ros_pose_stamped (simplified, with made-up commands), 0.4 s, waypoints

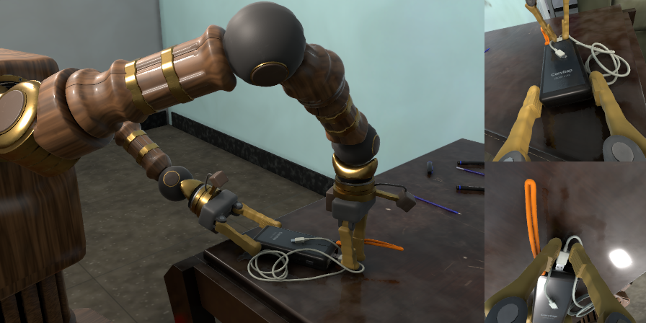R 411 -517 25, 1 -3 -100, -99 -12 0, 14. L 381 -344 19, 16 -93 -34, -99 -17 0, 70. Camera -302 -867 518, 71 59 -37, 63 -78 -3
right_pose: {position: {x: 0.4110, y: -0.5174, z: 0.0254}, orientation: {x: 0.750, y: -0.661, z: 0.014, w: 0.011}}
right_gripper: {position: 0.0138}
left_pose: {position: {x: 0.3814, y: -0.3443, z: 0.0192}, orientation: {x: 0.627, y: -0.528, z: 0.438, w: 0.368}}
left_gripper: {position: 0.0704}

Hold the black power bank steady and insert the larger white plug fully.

right_pose: {position: {x: 0.4087, y: -0.5164, z: 0.0239}, orientation: {x: 0.750, y: -0.661, z: 0.013, w: 0.011}}
right_gripper: {position: 0.0000}
left_pose: {position: {x: 0.3813, y: -0.3450, z: 0.0194}, orientation: {x: 0.627, y: -0.528, z: 0.438, w: 0.369}}
left_gripper: {position: 0.0611}
